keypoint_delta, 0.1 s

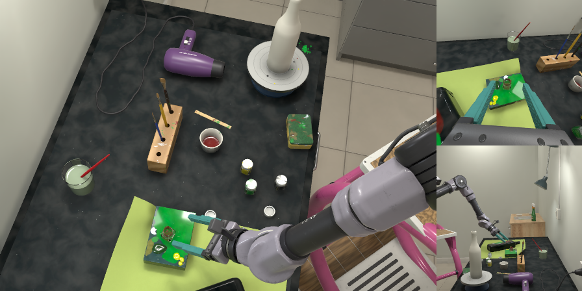R -9 1063 348, -69 61 37, 48 0 88, 60. Camera 1190, 5 88 47, 100 -6 0

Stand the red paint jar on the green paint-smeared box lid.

R503493498501501500501500500
